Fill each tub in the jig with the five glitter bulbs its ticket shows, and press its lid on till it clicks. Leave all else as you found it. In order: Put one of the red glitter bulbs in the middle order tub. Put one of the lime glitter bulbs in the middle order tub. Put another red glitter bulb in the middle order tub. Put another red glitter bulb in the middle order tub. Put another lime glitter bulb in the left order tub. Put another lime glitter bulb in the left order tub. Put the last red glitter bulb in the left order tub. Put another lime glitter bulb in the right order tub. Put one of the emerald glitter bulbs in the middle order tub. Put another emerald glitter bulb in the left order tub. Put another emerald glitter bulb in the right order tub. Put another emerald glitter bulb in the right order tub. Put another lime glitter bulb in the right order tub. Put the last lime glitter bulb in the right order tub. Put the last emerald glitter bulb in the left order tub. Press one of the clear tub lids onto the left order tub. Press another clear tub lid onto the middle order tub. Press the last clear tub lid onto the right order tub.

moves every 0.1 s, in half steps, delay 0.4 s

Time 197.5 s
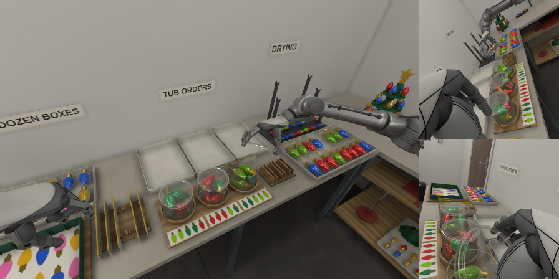C538 R552624394479591464402482513104t509488631i526621630m507618632r489616630e669588373 L435592296511598513435517426027t514479634i517419636m507453580r489456571e452559198

R468546487518484492500t496521502r502493502
R482530492512492496500t495520501i496477506e472506501
R492512494t495520501e486500502
Rt495520501i496478506r502492502
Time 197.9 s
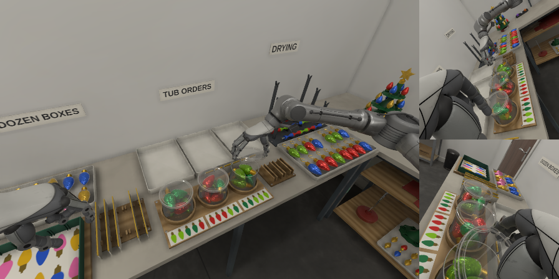C538 R542633392498599487401496485104t509487631i526622630m507618632r489616630e653587376 L435593296511598513435517426027t514479634i517419636m507453580r489456571e452559198

Rt495520501r502491502
Rt495520501
R504500500t495519501
R506506500t495519501
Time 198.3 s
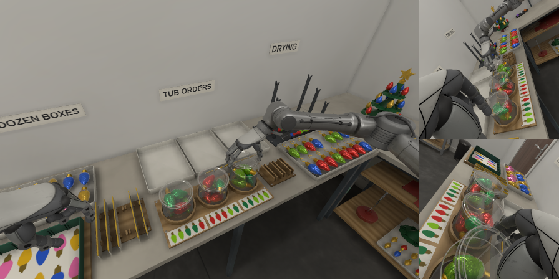C538 R539639390501600495402500480104t509488631i526621630m507618632r489616630e647588377 L435593296511598513435517426027t514479634i517419636m507453580r489456571e452559198

R508508498502500500500t494519501
R508510498t494519501
R506510498502500502500t494519501
R506510498t494519501i496478506
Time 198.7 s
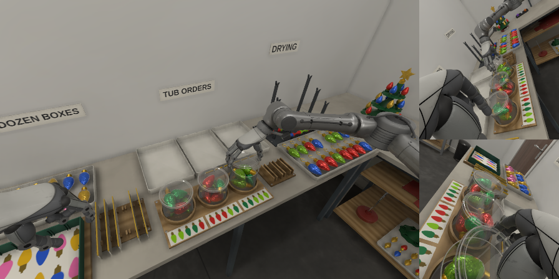C538 R539639391501600495402500480104t509488631i526621630m507618632r489616630e647588377 L435592296511598513435517426027t514479634i517419636m507453580r489456571e452560198

R506510496t494519501
R504510496t494519501
R502510496t494519501r502490502
R502510496t493519501
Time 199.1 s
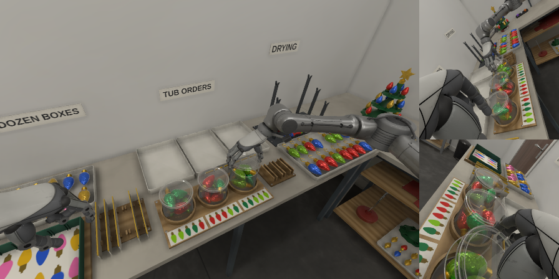C538 R540641391500600496402499480104t509488631i526621630m507618632r489616630e648590377 L435593296512598513435517426027t514479634i517419636m507453580r489456571e452560198

R504506494t493519501
R504502490t493518501
R504500488502500500500t493518501
R502502488504500500500t493518501
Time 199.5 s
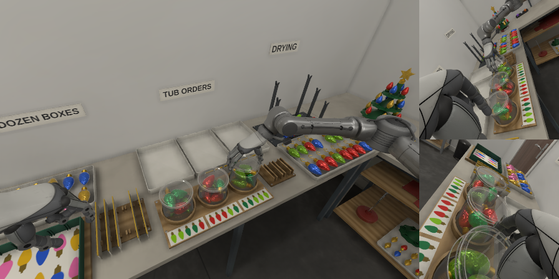C538 R540644390500600496402499480104t509488631i526621630m507618632r489616630e649591377 L435593296512598513435517426027t514479634i517419636m507453580r489456571e452560198

R500502490506500500500t493518501i496478506
R500504492510500502500t493518501
R502504492512498502500t492518501i496477507
R508504494510498502500t492518501
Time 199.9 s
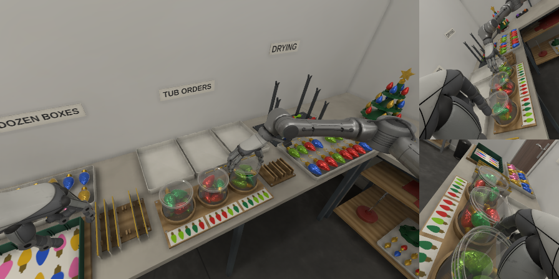C538 R540644389500600497402499480104t509488631i526621630m507618632r489616630e650591377 L435593296512598513435517426027t514479634i517419636m507453580r489456571e452560198

R510504496508500502500t492518501
R512506500508500502500t492518501i496477506
R510506498508500502500t492518501i496477506
R506506498506500502500t492518501r503490503
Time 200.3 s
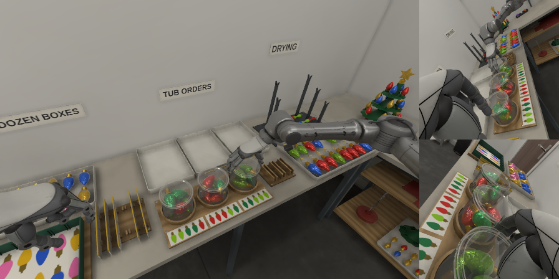C538 R540645388499600504402500479104t509487631i526621630m507618632r489616630e651591376 L435592296512598513435517426027t514479634i517419636m507453580r489456571e452560198

R500506498508500502500t492518501
R498508500512500502500t492518501m502490502r503489503
R498510500512500502500t492518501r503488503
R502510498t492518501
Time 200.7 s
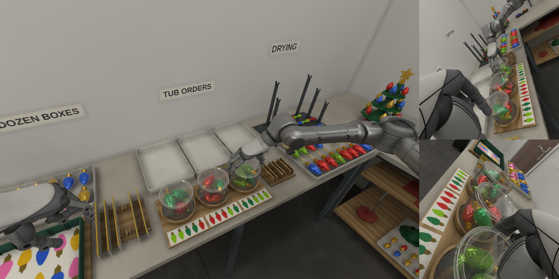C538 R541646388497599510402499480104t509488631i526621630m507618632r488616630e653591376 L435593296512598513435517426027t514479634i517419636m507453580r489456571e452560198

R502512498t492518501
R502516500t492518501r503488503
R504518500t492519501e496504500
R504522500500500498500t492519501
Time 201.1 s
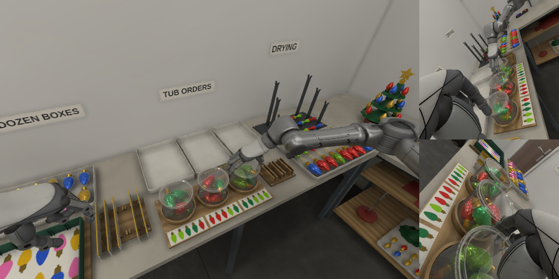C538 R540647388495598518402499480104t508487631i525621630m507617633r489615631e654593376 L435592296511598513435517426027t514479634i517419636m507453580r489456571e452560198

R504526500t499525503i499480506m499491501r500493502
R504530500t500525503
R504534500t499525503
R502500502500500500500t499525502
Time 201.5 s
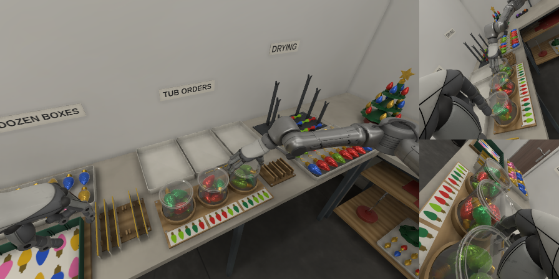C538 R540647389495598518402499480104t509487631i525621630m507617633r489616631e654593376 L435592295511598513435517426027t514479634i517419636m507453580r489456571e452559198

R502498500498500498500t499525503
Rt499525502
Rt499524502 L504496496
Rt499525502
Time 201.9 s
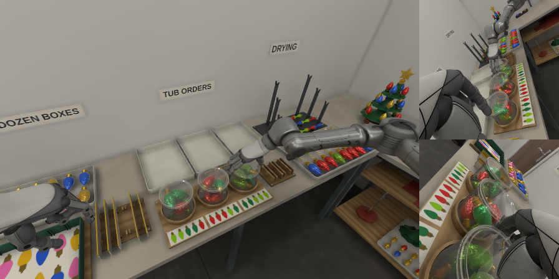C538 R540647389495598519402499480104t509487631i525622630m506617632r488616631e654593376 L435592295511598513435517426027t514479634i517419636m507453580r489456571e452559198

Rt499524502
Rt499521503i498481506m500491502r501493502
Rt500510502i499492503m500496501r500497501
R504500498t500500499i500500501m500500499r500501500
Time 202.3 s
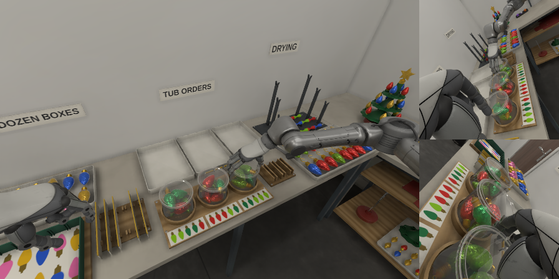C538 R540647389496598518402499479104t509488631i526622630m506618632r488616631e654592376 L435593296511598513435517426027t514479634i517419636m507453580r489456571e452559198

Ri500501500
R502498498t500500499i500499500m500501499r500501499
R502496500t500499500i500498500
R502494500500500500500t500498499i500499499m500502499r500502498
Rt499493497i500504496m500506496r500506496
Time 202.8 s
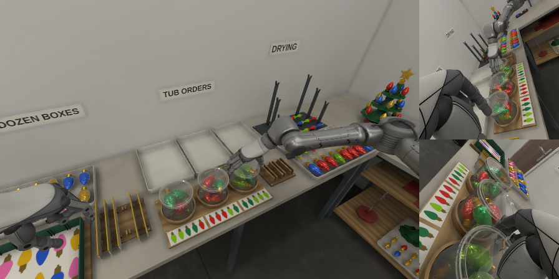C538 R540647388496598518402499479104t508487630i526625629m506619632r488618630e654592376 L435593296512598513435517426027t514479634i517419636m507453580r489456571e452559198

R502494498t499489496i499507494m500508495r501508494
Ri499504497m500506496r501508494
R504494500t499495499i499500500
R504478500t500499500
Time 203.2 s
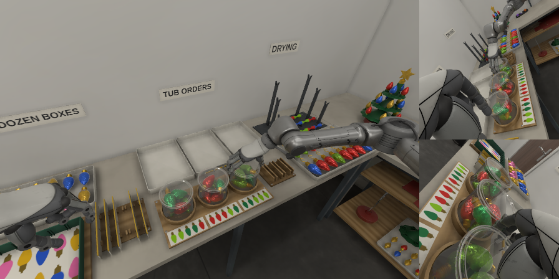C538 R540647389496598518402500480104t508484629i526624628m506621631r488619629e654592376 L435593296512598513435517426027t514479634i517419636m507453580r489456571e452559198

R502452500r500501499
R510422496
R524402492
R554404481
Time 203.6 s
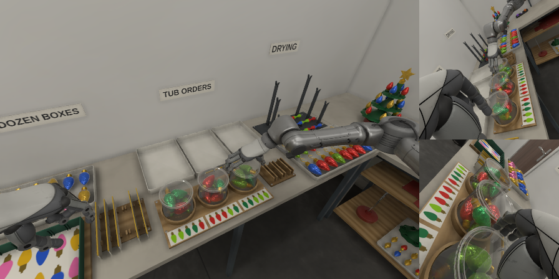C538 R540646389496598518402500480104t507474626i525629624m506628626r488628623e654592376 L435593296512598513435517426027t514479634i517419636m507453580r489456571e452559198

R585420472e578446482
R605440466
R609452466
R593464472
